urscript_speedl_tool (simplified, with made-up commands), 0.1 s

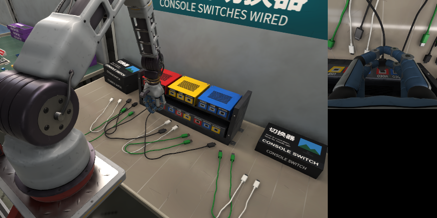R -34 597 810, 3 100 1, -84 2 54, 0, tips 18 -1 146, 18 8 147, -18 14 146, -18 -15 146. Base. Camera 1481, 1 59 80, 100 -2 0

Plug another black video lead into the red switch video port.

speedl(in_tool([-0.029, 0.003, 0.038, 0.00, 0.00, 0.00]), a=5)
rq_move(255)
set_thumb([0.000, 0.000, 0.000])
set_index([0.000, 0.000, 0.000])
set_middle([0.000, 0.000, 0.000])
set_ring([0.000, 0.000, 0.000])
set_base([0.000, 0.000, 0.00])
